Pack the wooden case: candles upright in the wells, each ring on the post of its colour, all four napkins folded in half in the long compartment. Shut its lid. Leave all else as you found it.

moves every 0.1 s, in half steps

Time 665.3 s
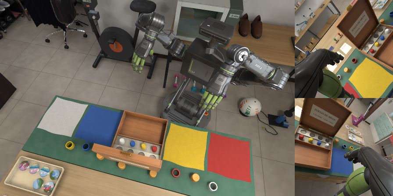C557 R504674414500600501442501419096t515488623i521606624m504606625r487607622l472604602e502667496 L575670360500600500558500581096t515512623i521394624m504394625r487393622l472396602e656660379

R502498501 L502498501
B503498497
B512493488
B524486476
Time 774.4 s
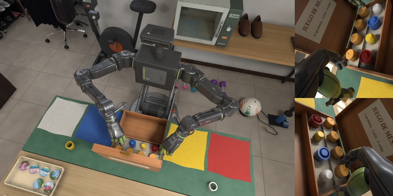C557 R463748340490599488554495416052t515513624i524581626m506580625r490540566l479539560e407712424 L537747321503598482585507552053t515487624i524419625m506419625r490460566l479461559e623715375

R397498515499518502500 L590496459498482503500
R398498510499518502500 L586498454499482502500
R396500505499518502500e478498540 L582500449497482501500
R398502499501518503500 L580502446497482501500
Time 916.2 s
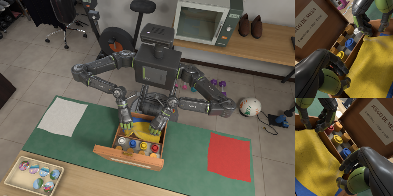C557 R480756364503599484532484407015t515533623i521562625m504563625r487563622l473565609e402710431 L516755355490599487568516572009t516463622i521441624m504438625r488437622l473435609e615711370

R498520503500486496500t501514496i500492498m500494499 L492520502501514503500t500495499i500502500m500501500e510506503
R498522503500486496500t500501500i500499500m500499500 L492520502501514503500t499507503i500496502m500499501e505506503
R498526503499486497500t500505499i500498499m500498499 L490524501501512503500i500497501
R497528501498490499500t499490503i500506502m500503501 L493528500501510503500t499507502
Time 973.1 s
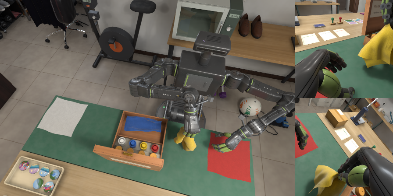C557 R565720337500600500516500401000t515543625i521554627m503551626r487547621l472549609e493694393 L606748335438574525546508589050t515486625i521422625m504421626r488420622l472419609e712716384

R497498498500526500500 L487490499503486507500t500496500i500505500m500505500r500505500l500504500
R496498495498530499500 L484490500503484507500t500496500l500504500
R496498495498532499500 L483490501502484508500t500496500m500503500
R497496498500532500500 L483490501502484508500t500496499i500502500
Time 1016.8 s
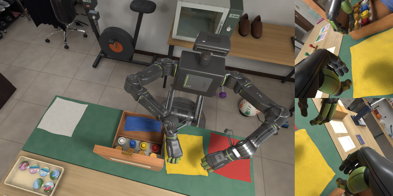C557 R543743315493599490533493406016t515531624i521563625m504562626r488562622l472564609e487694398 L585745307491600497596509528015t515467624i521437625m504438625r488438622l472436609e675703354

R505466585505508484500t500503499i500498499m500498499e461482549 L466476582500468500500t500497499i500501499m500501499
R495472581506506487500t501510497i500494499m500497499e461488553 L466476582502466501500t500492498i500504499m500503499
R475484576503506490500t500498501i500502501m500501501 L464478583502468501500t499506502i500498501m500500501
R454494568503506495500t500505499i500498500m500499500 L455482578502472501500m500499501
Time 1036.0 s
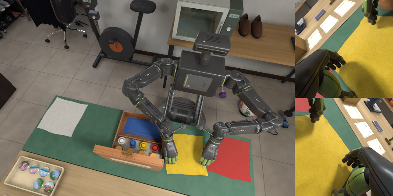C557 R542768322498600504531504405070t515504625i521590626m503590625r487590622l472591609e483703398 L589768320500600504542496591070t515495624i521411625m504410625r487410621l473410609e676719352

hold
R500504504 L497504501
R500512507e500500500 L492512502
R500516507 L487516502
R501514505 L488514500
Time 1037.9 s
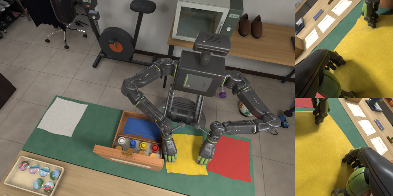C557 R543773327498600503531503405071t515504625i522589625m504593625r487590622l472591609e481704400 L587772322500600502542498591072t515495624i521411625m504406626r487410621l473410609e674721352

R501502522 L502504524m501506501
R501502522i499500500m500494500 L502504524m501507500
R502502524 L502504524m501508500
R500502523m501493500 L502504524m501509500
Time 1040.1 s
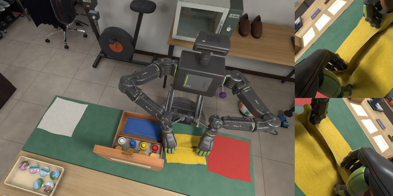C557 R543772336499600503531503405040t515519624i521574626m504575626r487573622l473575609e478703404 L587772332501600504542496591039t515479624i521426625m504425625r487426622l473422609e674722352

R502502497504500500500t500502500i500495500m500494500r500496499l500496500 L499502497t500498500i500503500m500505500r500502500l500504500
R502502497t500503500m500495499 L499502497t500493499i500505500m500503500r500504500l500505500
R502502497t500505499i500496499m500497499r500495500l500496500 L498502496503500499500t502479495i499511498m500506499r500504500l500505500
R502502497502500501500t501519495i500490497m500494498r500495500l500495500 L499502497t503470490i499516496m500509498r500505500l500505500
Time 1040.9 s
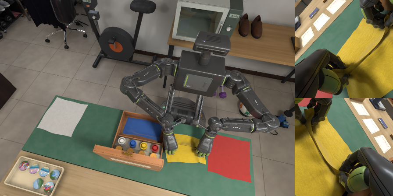C557 R544773334498600506531506405001t517544619i520558623m504563624r487563621l472565609e480703402 L586772330502600505542494591003t516457620i521441623m504436624r487436622l472434609e673722351

R501498494502500501500t499494503m500499501r500495500l500495500 L499498497503500499500t499508503r500504500l500504500e498494499
R502498497t499493503i500502501 Li500499501m500500501r500504500l500504500e498492499
R502498497t499495502r500497500l500497500 L500498500500500500500t500504501i500498501
Rt499496501 Lt500503501
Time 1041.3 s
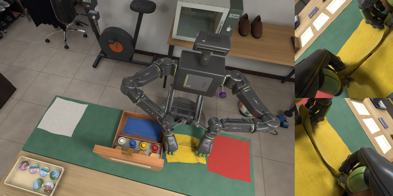C557 R545773333497600507531507405008t516537623i521558624m504561624r487558621l472560609e481703401 L586772330502600507542493591010t515464623i521441624m504438624r487442622l472440609e673721351

Rt500497501i500502501r500498500l500498500 L500500500t500503501
Rt500497501m500500501
Ri500502501 Lt500502501l500501500
Rt500498501
Rt500493501i500509501m500506501r500510500l500509500 Lr500501500
Rt500492500i501512501m500509500r500509500 Li500498501
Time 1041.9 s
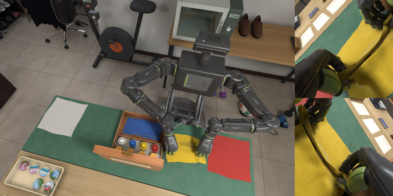C557 R545773333497600506531507405017t515530624i521561624m504563625r487561621l472563609e481703401 L586772330502600506542493591013t515468624i521441624m504439624r487443622l472441609e673721351

Rt500494500i501513501m500510500r500509500l500508500
Ri501511501m499508501r500505500l500506500
Ri500509501m499505501
Ri500508501r500502500 Ll500501500
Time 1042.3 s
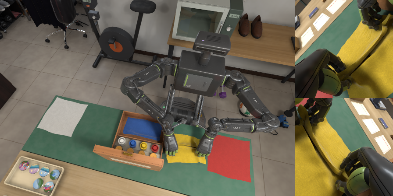C557 R545772333498600506531507405030t515525624i521570625m504571625r487568621l472571609e481703401 L586772330502600506542493591013t515468624i521441624m504439624r487443622l472441609e673721351

hold
Rm500501501
R500502500502500501500t500494500i500511501m500508501r500507500l500507500 Lm500499501
R501502498508502502500t500482500i500525499m500522499r500513501l500518500 L499500497507500497500t500506501i500492502m500494502r500494501l499493502
R502502497511500505500t500480500i500531498m500526499r500519500l500519499 L497500493512500496500t500517501i501480502m500484502r500479502l498481502
R501504494510500503500i501530497m501525498 L496500491510500495500t500525500i500473501m500479501r500474501l500475501
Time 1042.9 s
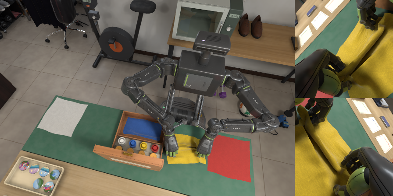C557 R545772333496599510531511406059t515511625i521584625m504587624r487581622l472587610e482702399 L585772329503599511542489590023t515474625i521438625m504435625r487435623l471434611e671721350

R500504493508500502500i501523497m501516499r500508499l501504499 L498502492507500497500t500521499i500475500m500475500r500475499l501479499
R496506491r500503500 L501504491t500513499i500474499m500479500r500484498l502487498
R496506491i501506499m500506501 L503504490503500499500i500477498m500481499l501492497
R495504492i500499500m499505501 L503506490i500480498m500484499
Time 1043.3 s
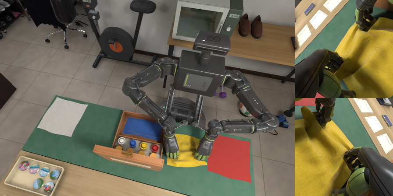C557 R545772332495599513531514406081t515504624i521605622m505596623r487590622l472591608e483702398 L585771328504599513542486590067t515495624i521413625m504412624r487410622l472412610e671720350

R495504492i500493502m499504502 L503506490i500485498
R495504492i499487503m498503502 L502506492m499491500r500501500
R494506494i500487502m498502502 L502506492500498500500i501495500m499494501
R492506493500502500500i500491501m498502501 L504506493498498499500i501499500m499496501
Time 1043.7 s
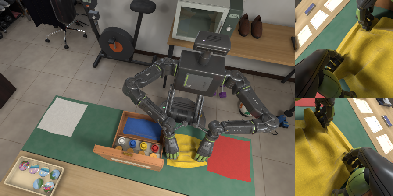C557 R545771331495599513532513406074t515504624i521593625m505593625r487590622l473591608e484702398 L586771327504599513542487590078t515496624i521399623m505406623r487410621l473412610e671720350

R492506493498502499500m498502501 L504506493498500499500i500508502m499496502
R491506495m498502501 L504504493i500510502m498497502
R491506495500500500500m498502501 L504504493500498500500i500509501m498497502
R491506495499502502500 L506506494500498500500i500506501
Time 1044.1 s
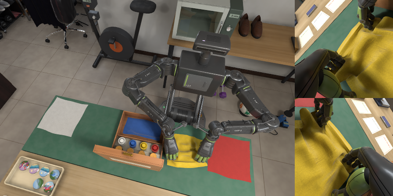C557 R544772329497599511532511406071t515504624i521589625m505591625r487590622l473591608e483703398 L586771325504599511542489590072t515496624i521409625m505408625r487411622l473412610e672720351

R492506493499502502500m497502501 L506506494500500500500i500502500m498497501
R492504493500502500500 L507506492500500500500
R494504494m498502501 L507506492500498500500m498497501
R494504494500502500500e504494498 L505506491
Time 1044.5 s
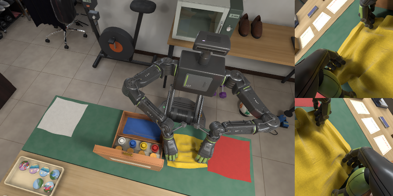C557 R543772328497600509531510406070t515504624i521589625m503590626r487590622l473591608e483703398 L586771324503600509542491590071t515496624i521411625m504410625r487411622l473412610e673721351

R494504494e504494498 L505504491
R494504491 L505504489
R496504488 L503504488m498495501
R497504486 L501506487
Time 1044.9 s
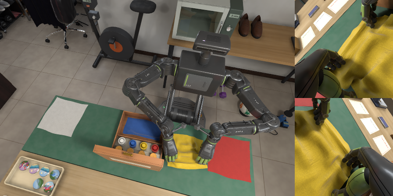C557 R543772326497600509531509405069t515504624i521589625m503588626r487590622l473591608e484703398 L586771322503600509542491590070t515496624i521411625m504412625r487411622l473412610e672721351

R497504486m500505500 L501506487
R498504487m500506500 L503504488m499493501
R498504487m500507500 L503504488m499491501
R498502487 L501504487
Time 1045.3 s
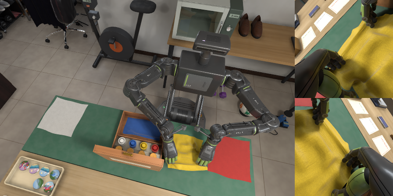C557 R543772324497600509531510405069t515504624i521589625m503587625r487590622l473591608e485703396 L586771320503600509542491590069t515496624i521411625m503413626r487411622l473412609e672721351

R498502487m500508500 L501506487500500500500m499491501
R498502487 L501506487m499490501
R498502487m500507500 L501504487
R498502487 L501504487m500489500
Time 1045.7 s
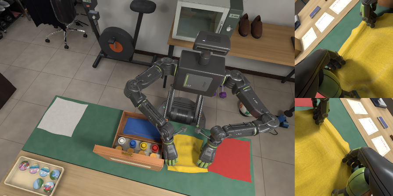C557 R542772321497600509531510405070t515504624i521589625m504590625r487590622l473591608e486704395 L586771317502600508542491590069t515496624i521411625m503413626r487411622l473412609e672721351

R498502487m500505501 L500506488m500489500
R498502487 L500506488
R497502489500500500500 L500504488m499490500
R498504492m500504501 L501504491m499490500
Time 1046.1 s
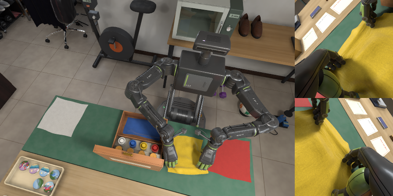C557 R542772319497600509531509405070t515504624i521589625m504590625r487590622l473591608e487705394 L586771315502600508542491590070t515496624i521411625m504410625r487411622l473412609e671721350

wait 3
Lm500493501
hold
hold
R499500502 L501498503498498499500m500494501
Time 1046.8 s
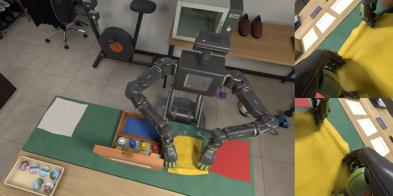C557 R542772318497600509531509405070t515504624i521589625m504589625r487590622l473591608e487705394 L586771314502600508542492590071t515496624i521411625m504409625r487411622l473412609e671721350

R499494502500500500500 L502486508495498501500
R499490502m499506500 L504480512491500504500
R499488502 L504478516489500507500t500497500i500501500m500497499r500502500l500499500
R501488505498500499500m500498499 L503486523487500506500t500490500i500505500m500502499e519496507
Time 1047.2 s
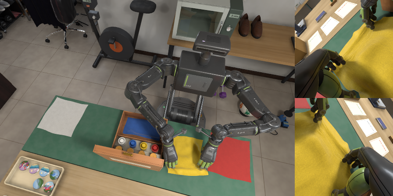C557 R542771318497600509531509405073t515504624i521589625m503595626r487590622l473591608e487704394 L587768316499600501541499591073t515494624i521411625m504402626r487411621l473411609e673721351

R500492507m500495500 L498494527487500506500t500501500i499500500m500503499r500499500l500497499e511496505
R499494509498498499500 L493498526487500506500t500503500i500498500m500505500
R498496511m500497500 L491502523488500504500i500497500m500505500
R500494512 L492502516491500504500t500499500i500501500m500501500
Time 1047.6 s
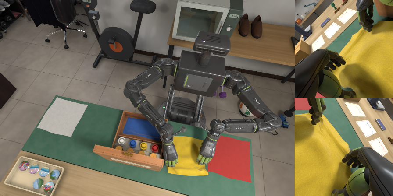C557 R542770320498600508532508406070t515504624i521589625m504590625r487590622l473591608e485704396 L585768321495600491541510591071t515495624i521411625m504408625r487410622l473409609e675721352

R499496513499498502500 L497506510t500501500i500499500m500503500
R498498515499496502500 L500508504i500499500
R499498518500496500500 L501512503499500502500i500499500
R501498514 L501512503
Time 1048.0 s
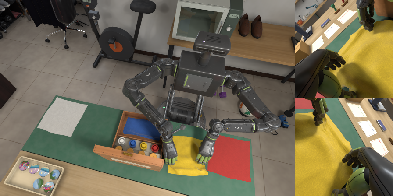C557 R542770323497600507534508406070t515504624i521589625m504589625r487590622l473591608e484704397 L585771322494599490541512590070t515495624i521410625m504410625r487410622l473409609e675723352

L501510503
R501498503 L502504501
L505504503
L511504502498500499500
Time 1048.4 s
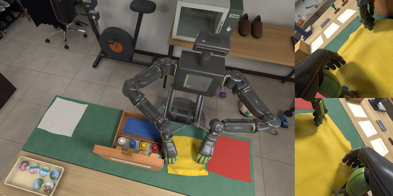C557 R542769323497600507534508406070t515504624i521589625m504589625r487590622l473591608e483704398 L585771322494599490541512590069t516494624i521410625m504410625r487410622l473409609e676723352

L513502501
L516504500t498502500
L519504500t496503500
L517504499
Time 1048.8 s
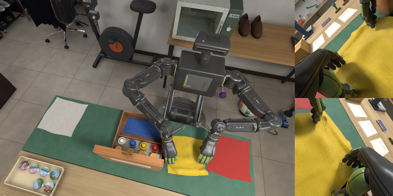C557 R542769323497600507534508406070t515504624i521589625m504589625r487590622l473591608e483704398 L588771322494599490541512590068t519494625i521410625m504410625r487410622l473409609e678723353

L514504499t494504500
L510502499501502498500t493504499
L505498499504502498500t493504499
L502490497507502497500t493504499
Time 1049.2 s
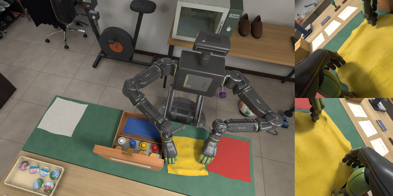C557 R542770323497600507534508406070t515504624i521589625m504589625r487590622l473591608e483704398 L589771321495600492542509590072t513497624i521410625m504410625r487410622l473409609e679723354

L499482495507504497500t497502500
L499484497507504497500t502499500
L499490502t504498500
hold
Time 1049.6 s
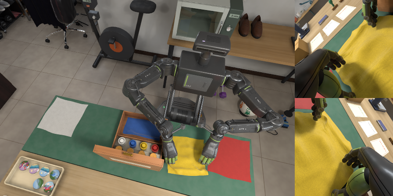C557 R542769323497600507534508406070t515504624i521589625m504589625r487590622l473591608e483704398 L589769321497600496544505590071t514496624i521410625m504410625r487410622l473409609e679721354

hold
Rt500502500i500498500m500499500r500499500l500499500 L500498500501500498500t501497500i500501500m500501500r500501500l500501500
R501498498502498501500t500505500i500494500m500495500r500490500l500495501 L495498492507500497500t500493500i500510500m500510500r500505500l500505501
R502496492t500505500l500494501 L492498486511502493500m500510500l500506501
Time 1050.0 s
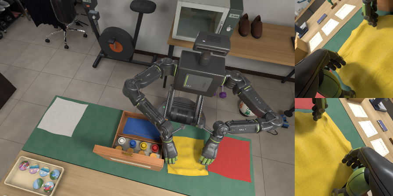C557 R542769323497600508535509407064t515507624i521585625m504586625r487584622l473588609e484704397 L589769320498600499544501590061t515492624i521416625m504416625r487413622l473412609e678721353

R503496490504498500500t500505500i500494500m500495500r500495500l500494500 L492498483514504492500t500494500i500505500m500505500r500505500l500506500
R502498492506498501500t500505500i500495500m500495500r500498500l500496500e514494488 L493498484513504494500t500498500r500506500l500505500
R501498494t500505500m500495500l500497500 L493498489512502496500t500490500i500504500m500502500
R501496494502500501500t500504500m500499500l500499500 L495496492509502496500t500497500i500502500m500502500
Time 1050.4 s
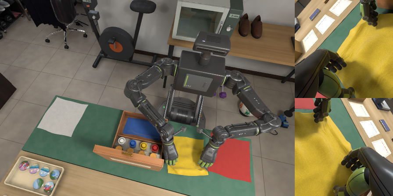C557 R542769321496599511536512407052t515513624i521580625m504581625r487581622l473582609e486703395 L587769317503600509546490588049t515485624i521421625m504419625r487419622l473418609e673719351

R502498497502500501500t501513499i500493500m500497500 L496496495507502497500t500491500i500505500m500503500
Rt500504500i500497500 L498498496t500502500i500499500m500501500
R499500502t500498500i500501500m500499500 L501502498501500498500i500499500e497496498
R499502502 L502504501e497494501
